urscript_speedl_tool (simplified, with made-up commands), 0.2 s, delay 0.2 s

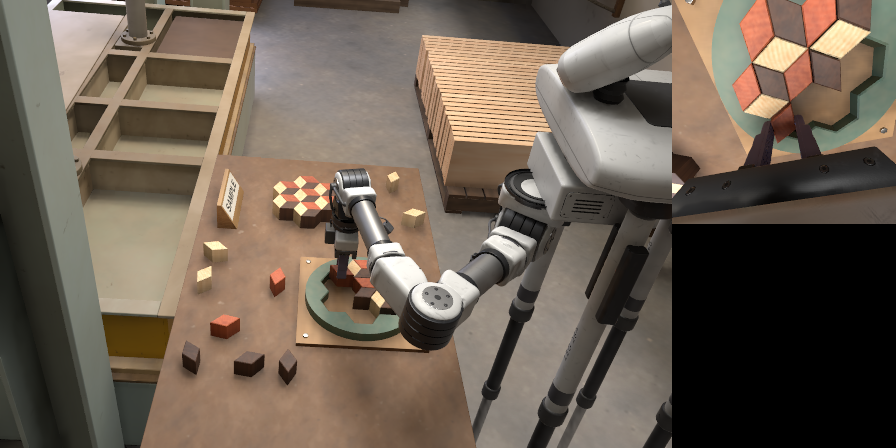R 96 957 1129, 0 100 1, 1 1 -100, 30. Base. Camera 1020, 5 59 80, 100 -9 0

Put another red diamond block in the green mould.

speedl(in_tool([0.000, 0.000, 0.000, 0.00, 0.00, 0.00]), a=5)
rq_move(152)
set_base([0.000, 0.000, 0.00])
